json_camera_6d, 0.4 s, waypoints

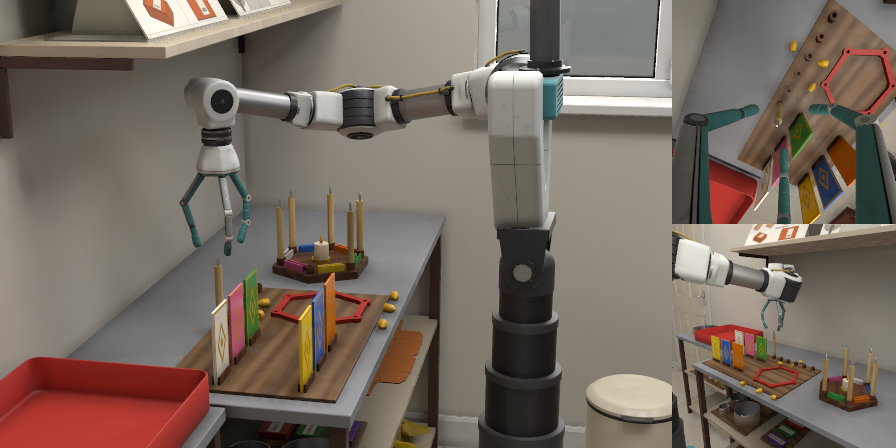R -229 38 2108, 2 96 27, 98 4 -20, 86, tips 0 -50 200, 43 25 200, -43 25 200. Base. Camera 793, -1 -96 -27
{"arm": {"position": [-0.229, 0.038, 2.108], "rotation": [0.201, -0.267, 0.943, 0.979, 0.038, -0.199], "gripper": 0.086, "thumb": [0.000, -0.050, 0.200], "index": [0.043, 0.025, 0.200], "middle": [-0.043, 0.025, 0.200]}, "base": [0.000, 0.000, 0.000]}

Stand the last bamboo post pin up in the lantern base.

{"arm": {"position": [-0.237, 0.050, 2.097], "rotation": [0.201, -0.263, 0.944, 0.979, 0.043, -0.197], "gripper": 0.087, "thumb": [0.000, -0.050, 0.200], "index": [0.043, 0.025, 0.200], "middle": [-0.043, 0.025, 0.200]}, "base": [0.000, 0.000, 0.000]}
